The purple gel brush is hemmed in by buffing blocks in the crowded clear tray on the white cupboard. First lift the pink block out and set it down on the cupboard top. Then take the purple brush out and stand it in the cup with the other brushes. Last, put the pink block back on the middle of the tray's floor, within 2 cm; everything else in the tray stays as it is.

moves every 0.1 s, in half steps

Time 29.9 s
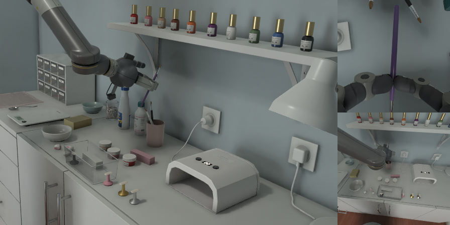C517 R492576589570534563439484577000t500487658i530601674m500510660r470601674e373489581

R551526531499456478500
R545534521499458480500
R538536513498464482500
R526528507500474486500
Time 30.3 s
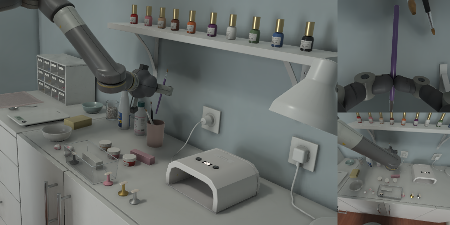C517 R501583594554526580418495557000t500487658i530601674m500510660r470601674e392502573

R514518502500484492500
R506508500t500502500m500496498r500501499
R502504500500498500500i500504498m500497498r500503498
Ri500506496r500506496
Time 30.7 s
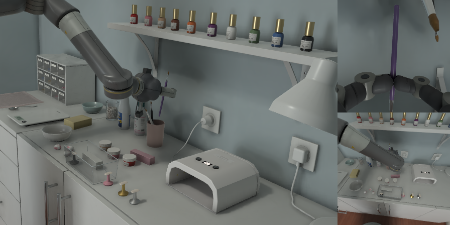C517 R502584594550525583415497552000t500487658i530603673m500510660r470603673e397506569

Ri500506496r500506496
R500504498i500505497r500505497
R498516500
R498532500i500503498r500503498
